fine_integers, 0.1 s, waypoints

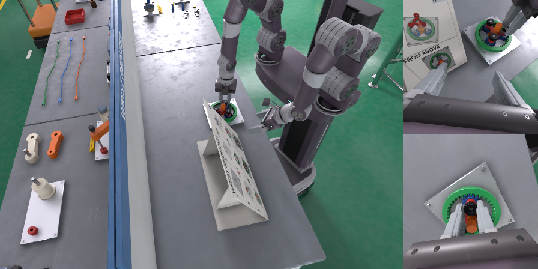R 313 -178 64, 1 0 -100, -75 66 -1, 26. L 315 49 113, 33 -62 -71, -88 -47 0, 90. Base. Camera 872 593 974, -30 -56 -77, -85 52 -4
31294,-17788,6402,-12910,28524,-107,2593,31505,4941,11332,22212,-13252,9162,9012,0,0,0

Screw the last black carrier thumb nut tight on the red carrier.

31292,-17774,6421,-6035,30709,-98,2020,31521,4963,11327,22221,-13259,9155,9012,-15,-13,0
